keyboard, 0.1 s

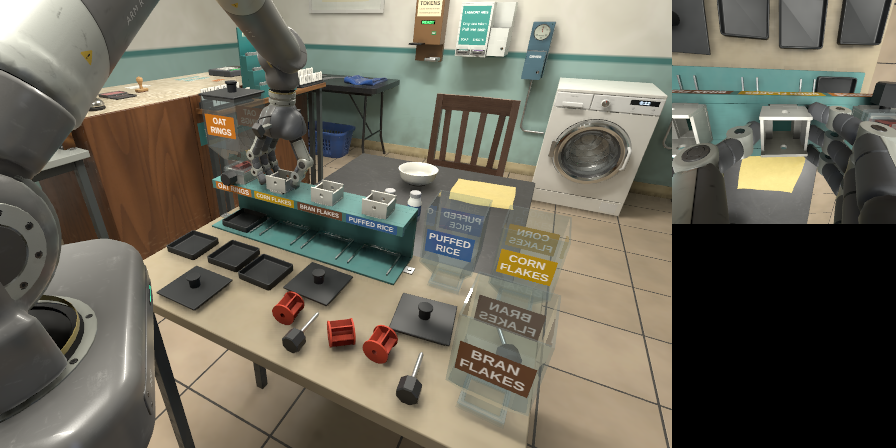R -132 345 871, -7 100 3, -87 -8 49, 53, tips 0 -38 176, 30 37 178, 0 38 178, -30 37 178. Base. Camera 512, 0 48 88, 100 0 0

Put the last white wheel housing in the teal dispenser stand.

> d1 f1 x15
